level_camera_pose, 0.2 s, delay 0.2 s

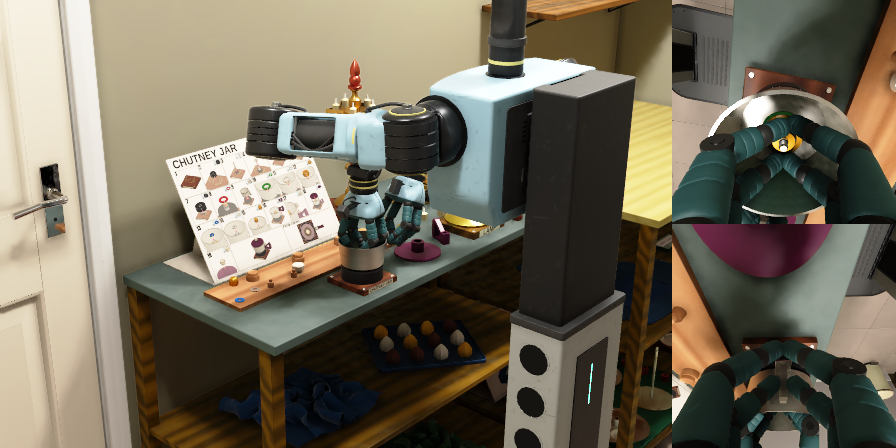R 114 812 2003, -31 90 -32, 72 0 -69, 0, tips 18 -7 131, 19 6 130, -19 10 131, -19 -11 131. L 49 816 1944, -1 100 0, -84 -1 54, 0, tips 20 10 130, 19 -2 126, -19 -6 129, -19 6 129. Base. Camera 887, 0 36 93, 100 1 0
R529703751469590468572500431000t500500500i500500500m500500500r500500500 L512704736499600500416499554000t500500500i500500500m500500500r500500500 B500500500

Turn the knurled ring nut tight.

R528703751470590468572500431001t500502499i500497499m500496498r500505498 L512704736500600500416500554000t499492497i500506498m500512495r500490495
